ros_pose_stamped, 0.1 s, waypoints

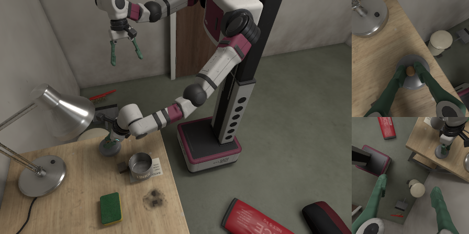R 509 86 1136, -1 29 -96, 98 20 5, 100. L 652 322 924, 55 -14 -83, -25 -97 0, 19. Camera 523 856 1690, -18 -60 -78, -96 27 1
right_pose: {position: {x: 0.5092, y: 0.0863, z: 1.1364}, orientation: {x: -0.622, y: -0.770, z: -0.108, w: 0.095}}
right_gripper: {position: 0.1000}
left_pose: {position: {x: 0.6517, y: 0.3224, z: 0.9245}, orientation: {x: 0.948, y: -0.123, z: 0.293, w: 0.036}}
left_gripper: {position: 0.0185}

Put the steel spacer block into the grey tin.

right_pose: {position: {x: 0.5088, y: 0.0860, z: 1.1366}, orientation: {x: -0.622, y: -0.770, z: -0.109, w: 0.095}}
left_pose: {position: {x: 0.6511, y: 0.3223, z: 0.9256}, orientation: {x: 0.946, y: -0.129, z: 0.293, w: 0.040}}
left_gripper: {position: 0.0336}
